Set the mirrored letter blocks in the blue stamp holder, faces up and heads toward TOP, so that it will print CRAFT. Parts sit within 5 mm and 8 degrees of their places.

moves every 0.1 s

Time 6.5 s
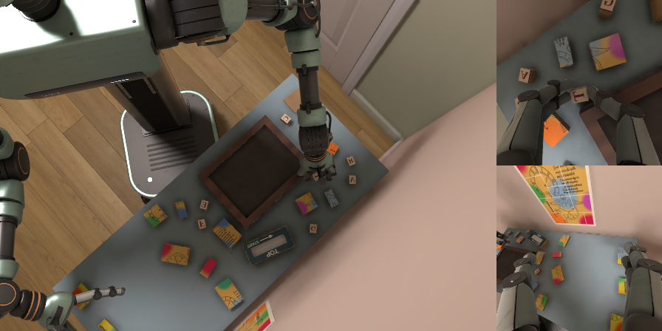C581 R412767200574561473451522415126t500425646i512574647m488574647e354753291 L551825289517593469402513485020t500520644i512484645m488481646e526733376

L499482501
L499489501
hold
hold
hold
L497497497500505500500
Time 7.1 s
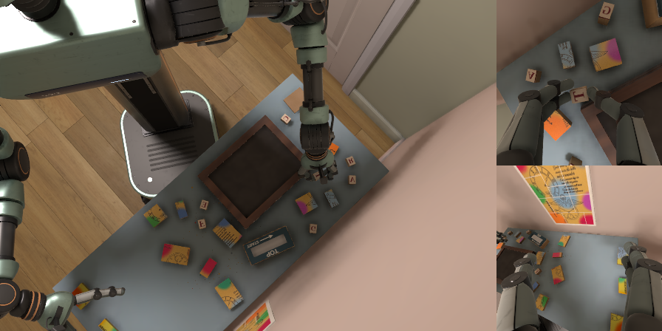C581 R412767200574561473451522415126t500425646i512574647m488574647e354753291 L551821290517593469402513484020t500520644i512484645m488481647e530729377

L495494493500511499500
L492492488499515499500
L490492485499517500500
L489492482500519500500
L488493481500520500500
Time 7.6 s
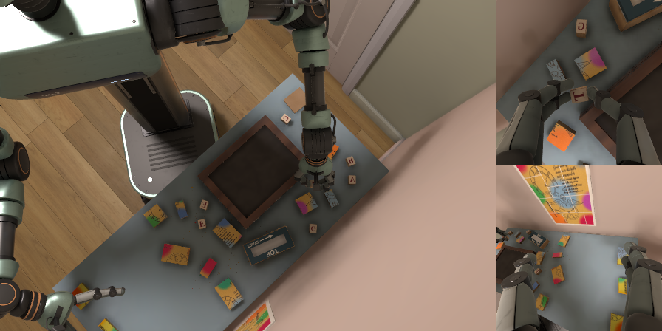C581 R412767200574561473451522415126t500425646i512574647m488574647e354753291 L547818283509593465402513511020t500520644i512484645m488481647e530730375

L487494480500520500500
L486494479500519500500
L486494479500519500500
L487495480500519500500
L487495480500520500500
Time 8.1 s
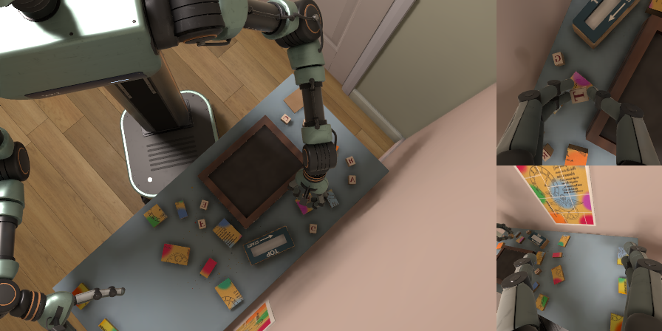C581 R412767200574561473451522415126t500425646i512574647m488574647e354753291 L539816271496593464412513545020t500520644i512484645m488481647e527737367

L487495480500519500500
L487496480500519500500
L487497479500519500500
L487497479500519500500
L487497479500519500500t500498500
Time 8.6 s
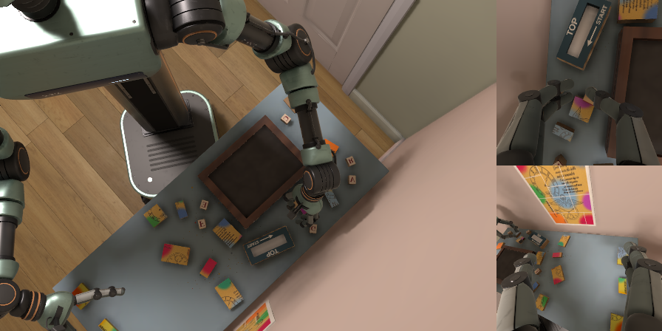C581 R412767200574561473451522415126t500425646i512574647m488574647e354753291 L532814260483593468433513573017t500518644i512484645m488484646e522744354

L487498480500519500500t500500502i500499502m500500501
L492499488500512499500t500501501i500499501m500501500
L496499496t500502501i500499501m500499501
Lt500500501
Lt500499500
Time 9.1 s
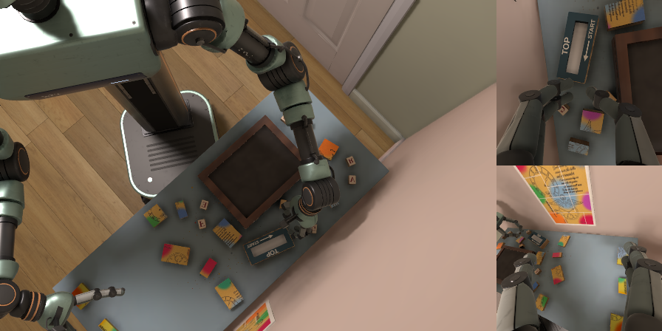C581 R412767199574561473451522415126t500425646i512574647m488574647e354753291 L529814254478593472447513584018t500519645i512483647m488483647e518747347

L499498501500499500500t500505500i500494500m500494500
L499498501500495500500
L499498502501489499500
L498498505502485499500
L498497506502482499500
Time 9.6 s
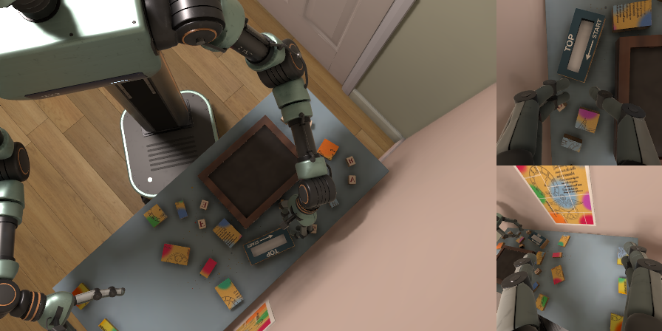C581 R412767199574561473451522415126t500425646i512574647m488574647e354753291 L529814255483594471436512576028t500523645i512478647m488478647e518747349

L498499507502481498500
L498500506502481498500
L498501506502481499500
L498501506502481500500
L498502507502481500500
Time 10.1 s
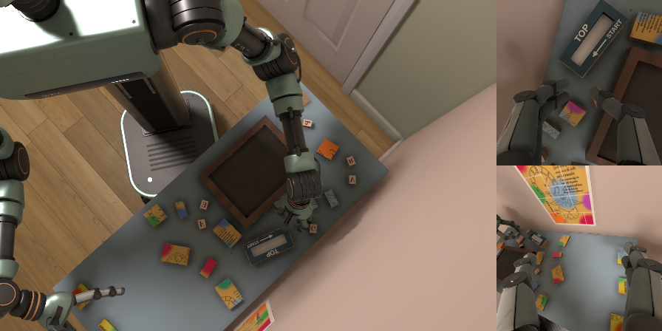C581 R412767200574561473451522415126t500425646i512574647m488574647e354753291 L528814258495595470414511550029t500524645i512477647m488478647e514749353

L498502506502481499500
L498502506502482499500
L498502505502482500500
L499502505502481500500
L499503505502481500500
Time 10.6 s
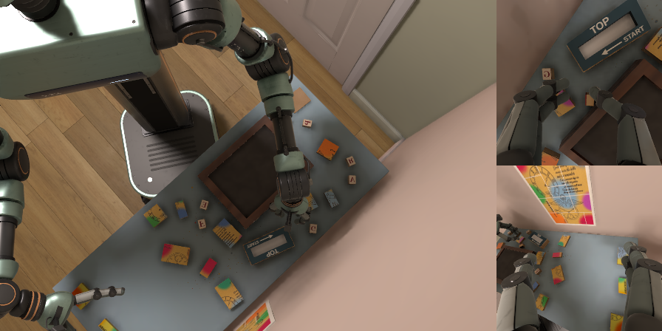C581 R412767200574561473451522415126t500425646i512574647m488574647e354753291 L528816261506596474402511517029t500524645i512477647m488478647e510751354

L498503506502481501500
L498503506503481501500
L498503505503481501500
L499503505502481501500
L499502505502481501500
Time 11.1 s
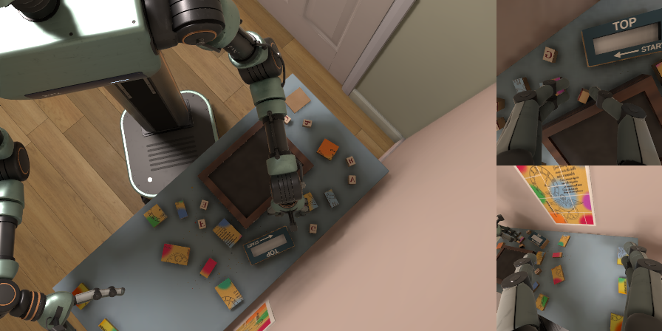C581 R412767200574561473451522415126t500425646i512574647m488574647e354753291 L528818264512598482402509483029t500524645i512477647m488478647e505753352

L499502505502482501500
L499503504502482501500
L499504505502481501500
L499503505502481501500
L499503505501481501500
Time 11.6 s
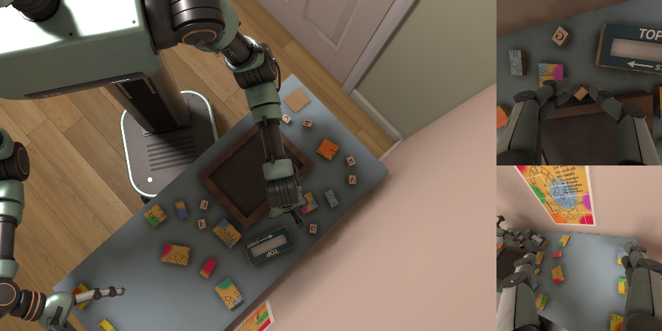C581 R412767200574561473451522415126t500425646i512574647m488574647e354753291 L527820266515598490413508451029t500524645i512477647m488478647e503755349

L499503504501481502500
L499503505501481502500
L499503505501481502500
L499504505501481502500
L499503503501482502500
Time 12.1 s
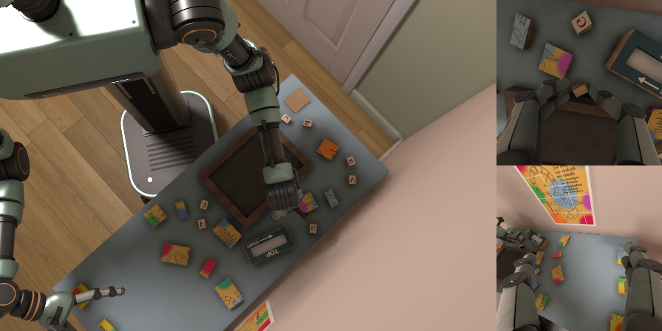C581 R412767200574561473451522415126t500425646i512574647m488574647e354753291 L527823268513599497436507424029t500524645i512477647m488478647e502755347

L500502503501483502500
L500501502500485502500
L500501502500489501500
hold
L499499501500499500500
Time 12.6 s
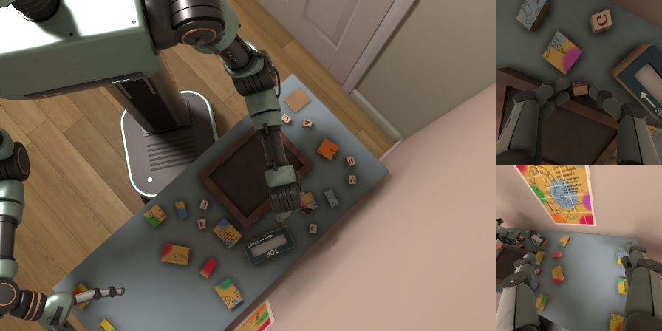C581 R412767200574561473451522415126t500425646i512574647m488574647e354753291 L527824269511599501454506411029t500524645i512477647m488478647e502755345

hold
hold
L500504500
L500510500500501500500
L499513500
L499512501
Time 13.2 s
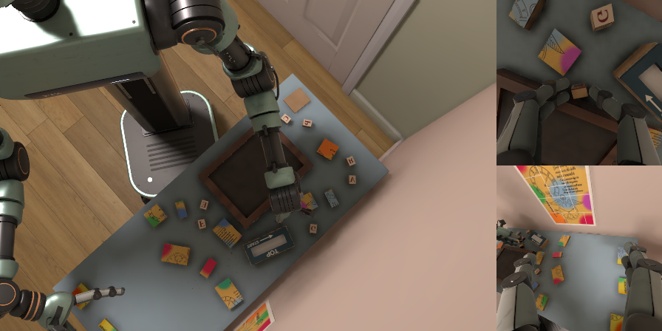C581 R412767200574561473451522415126t500425646i512574647m488574647e354753291 L527828269511599501454506412029t500524645i512477647m488478647e501755344

L500509501
L500507501
L499505500
L499503501
hold
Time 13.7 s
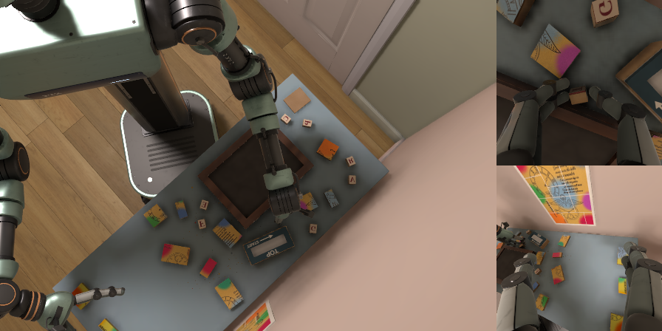C581 R412767200574561473451522415126t500425646i512574647m488574647e354753291 L527832269511599501454506412029t500524645i512477647m488478647e500756343

hold
L500499501t500496500i500504500m500504500
Lt500495500i500505500m500505500
Lt500495500i500505500m500505500
Lt500498499i500502499m500502499
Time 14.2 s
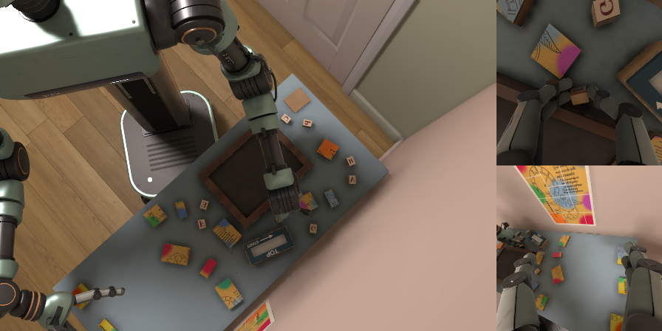C581 R412767200574561473451522415126t500425646i512574647m488574647e354753291 L527832269511599501454506412021t500520646i512482647m488480647e500755343

Lt500496499i500502499m500503499
hold
Lt500496499i500502500m500505499
hold
hold
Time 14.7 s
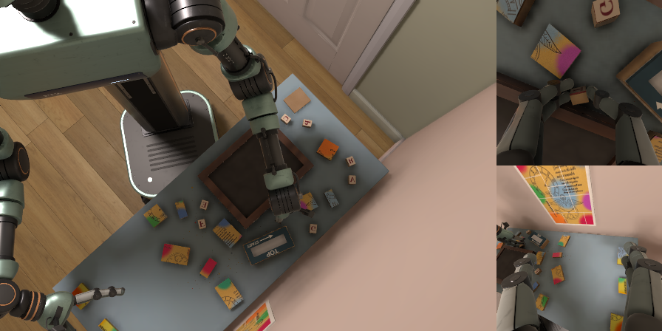C581 R412767200574561473451522415126t500425646i512574647m488574647e354753291 L527832269511599501454506412019t500519645i512484646m488480647e500755343

L499495501i500501500
L499491501t500496499m500506499
L500485501
L500481501
L500478501
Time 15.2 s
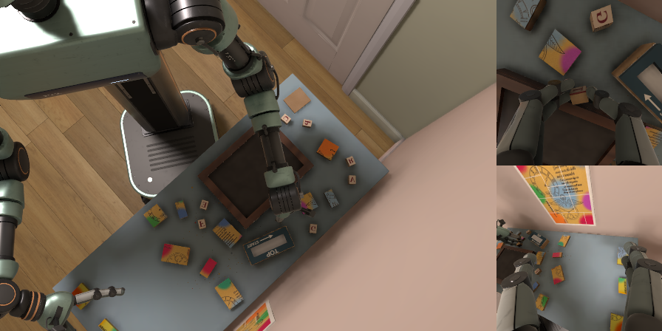C581 R412767200575561473451522415126t500425646i512574647m488574647e354753291 L527825269511599501454506412019t500519645i512485646m488480647e501755345

L499478501
L499485501
L499494501
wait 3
L500499501
hold
L500500501
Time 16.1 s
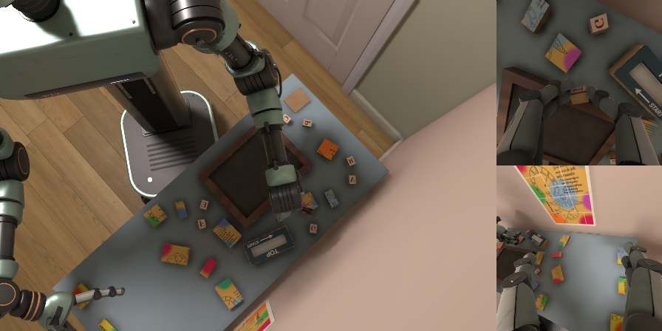C581 R412767200574561473451522415126t500425646i512574647m488574647e354753291 L527820269511599501454506412019t500519645i512485646m488480647e503754346

hold
hold
hold
L499498500498502496500
L499498499496504492500
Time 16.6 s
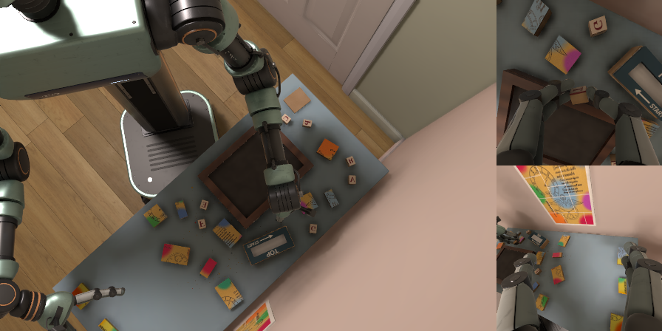C581 R412767199574561473451522415126t500425646i512574647m488574647e354753291 L527821269515599499452506412019t500519645i512485646m488480647e502755346

L498499499494507488500
L498500497493508485500
L498501497493508483500
L498502496493509482500
L498503496493509483500
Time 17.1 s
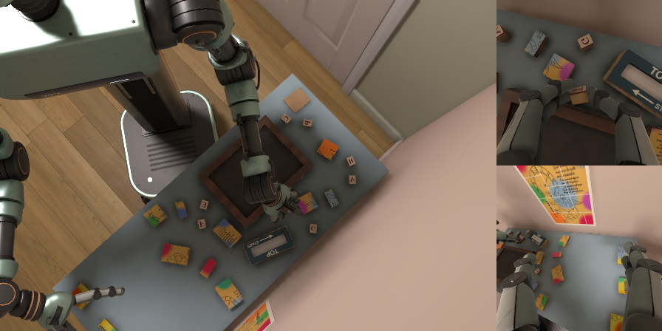C581 R412767200574561473451522415126t500425646i512574647m488574647e354753291 L527821266540590483442511419019t500519645i512485646m488480647e491758353

L499504496492509483500
L500505497492508484500
L499506498492508483500
L499505498493508483500
L499504497493509483500
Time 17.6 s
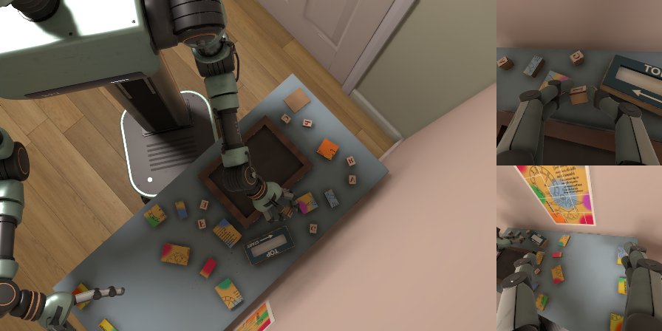C581 R412767200574561473451522415126t500425646i512574647m488574647e354753291 L528824264560571464434519427019t500519645i512485646m488480647e478758359

L500504498492509483500
L500504499492508484500t500497499m500507497
L499503500494507487500
L499502500496506490500
L500506500498503494500
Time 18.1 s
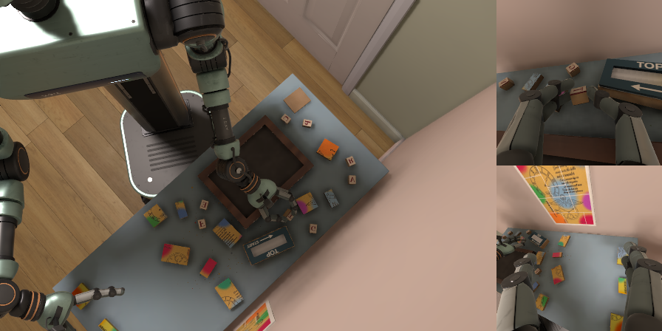C581 R412767200575561473451522415126t500425646i512574647m488574647e354753291 L527826263569551449430527433019t500519645i512485646m488481647e473758361

L500511500
L500510500
L500507501
L500504502
hold
